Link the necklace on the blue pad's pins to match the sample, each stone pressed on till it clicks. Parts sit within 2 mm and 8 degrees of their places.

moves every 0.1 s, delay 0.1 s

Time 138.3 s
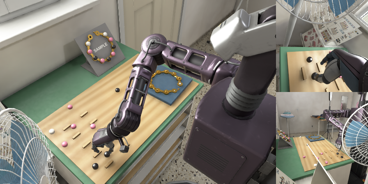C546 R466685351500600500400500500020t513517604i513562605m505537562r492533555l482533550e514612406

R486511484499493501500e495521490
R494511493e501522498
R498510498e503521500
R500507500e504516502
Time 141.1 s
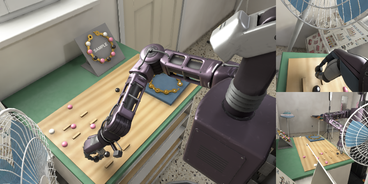C546 R463685351500600500400500492009t513523604i513553605m505537556r492533551l482533546e517618410

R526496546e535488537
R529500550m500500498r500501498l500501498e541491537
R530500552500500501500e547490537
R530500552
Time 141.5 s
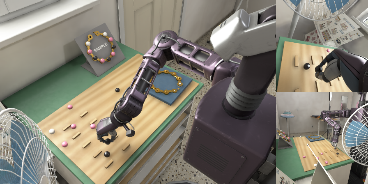C546 R474684371500600500400500492009t513523604i513553605m505537554r492534548l482534544e533614424

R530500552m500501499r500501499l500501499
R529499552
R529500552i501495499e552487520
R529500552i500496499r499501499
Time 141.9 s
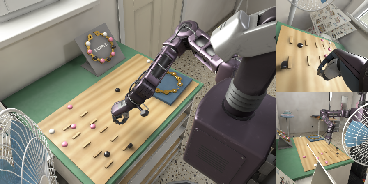C546 R484684389499600500400499492000t514533602i514543602m505538553r492535547l482535543e548612433

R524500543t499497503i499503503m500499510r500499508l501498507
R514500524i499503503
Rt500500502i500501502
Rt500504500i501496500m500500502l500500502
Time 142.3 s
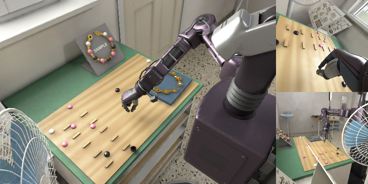C546 R492684403499600500400499492000t513530604i514546606m505537562r492534554l483533549e564607437

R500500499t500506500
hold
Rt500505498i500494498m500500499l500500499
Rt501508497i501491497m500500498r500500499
